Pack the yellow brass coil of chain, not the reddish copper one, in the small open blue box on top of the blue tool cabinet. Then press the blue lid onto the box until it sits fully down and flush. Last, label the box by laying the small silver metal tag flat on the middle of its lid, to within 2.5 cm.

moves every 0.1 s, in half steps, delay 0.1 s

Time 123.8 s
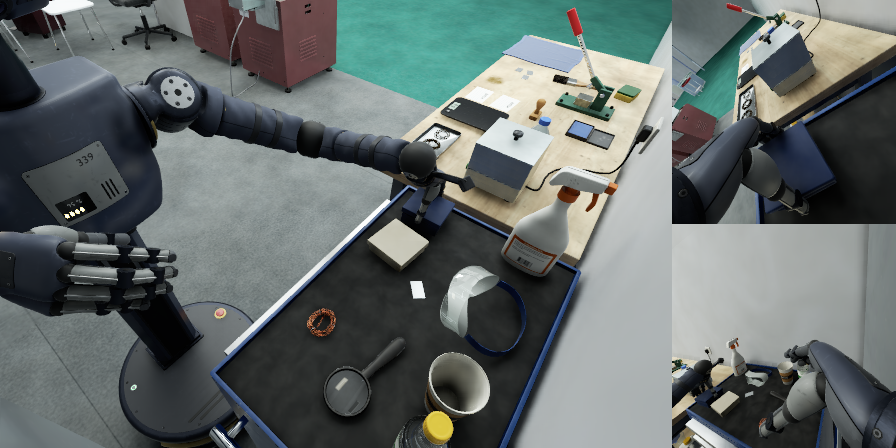C547 R444578318563556553577466445096t515488623i521606624m504606625r487607622l472604602e353609255 L560653415502600498443500418096t515512623i521395625m504395625r488397621l472399604e486627447

L496506499502500490500t501494502r500503501
L498506500502500490500
L498506500502500492500
L498506500501500494500t500492502r500501500
L500506500
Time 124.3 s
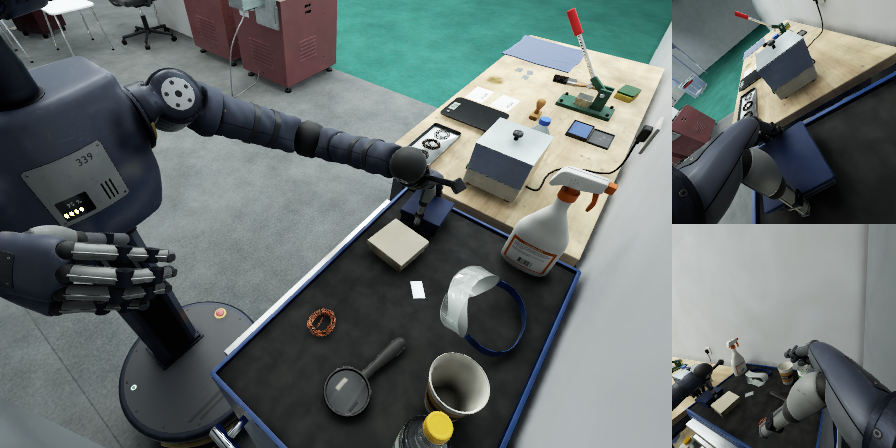C547 R443578318563556553577466445096t515488623i521606624m504606625r487607622l472604602e353609255 L559654415510599499443505418096t516514623i521395625m504395625r488397622l472399604e484628449

hold
Lt499494502r500503501
hold
hold
L500502500r500501500
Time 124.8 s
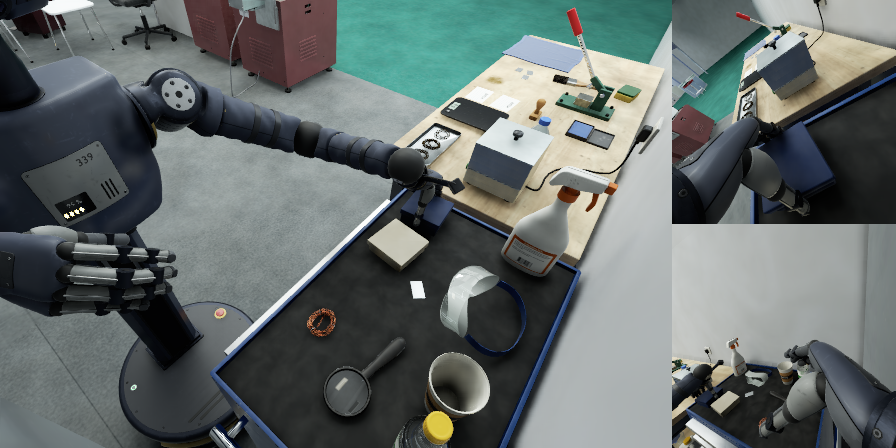C547 R444578318563556553577466445096t515488623i521606624m504606625r487607622l472604602e353609255 L559654415511599499443506418096t516514623i521395625m504395625r488397622l472399604e483629450

L500500500500500502500
hold
L498502498
L497502495502500498500
L496502497505500497500
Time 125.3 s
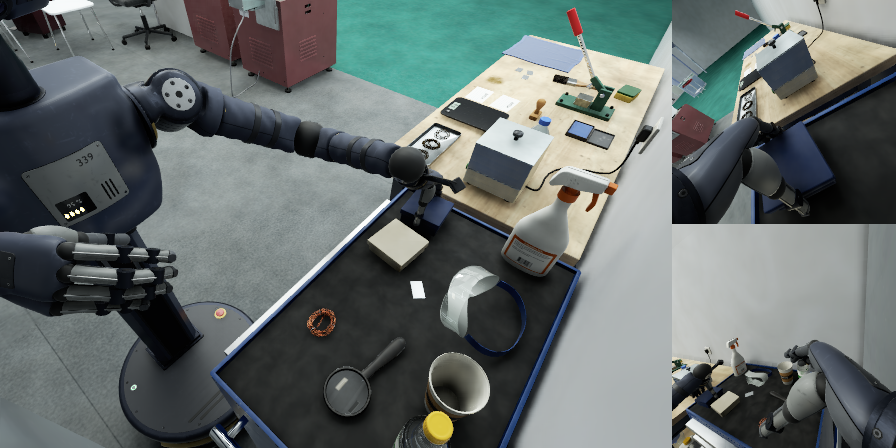C547 R444578318563556553577466445096t515488623i521606624m504606625r487607622l472604602e353609255 L559654415510599499443505418096t516514623i521395625m504395625r488397622l472399604e484629449

L498504498505500497500
L500506500505500497500
L500506500505500497500
hold
hold
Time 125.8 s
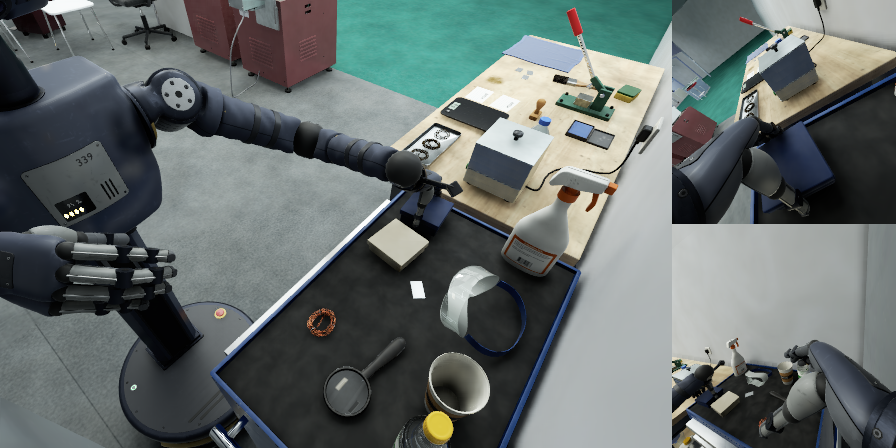C547 R444578318563556553577466445096t515488623i521606624m504606625r487607622l472604602e353609255 L559654415513599502444509418096t516514623i521395624m504395625r488397621l472399604e483629449

Lt500495502i500502501
Lt500498500i500501500r500501500
Lt500501500i500499500m500499500r500499500l500499500
Lt500503499i500499500m500497500r500498500l500498499
Lt500504499i500497499m500496499r500497500l500497498
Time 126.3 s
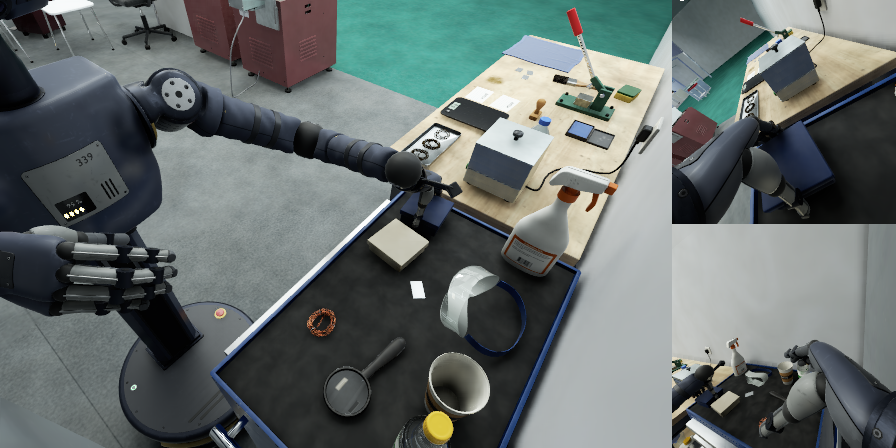C547 R444578318563556553577466445096t515488623i521606624m504606625r487607622l472604602e353609255 L558654415513599502444509418096t516515622i521394624m504395625r488396621l472399604e483629449

Lt500503498m500496498r500497500
Lt500501499i500497498
Lt500499500m500498499r500496498l499491495
L500500500498500502500l499493495
L504498501491500512500e507488497
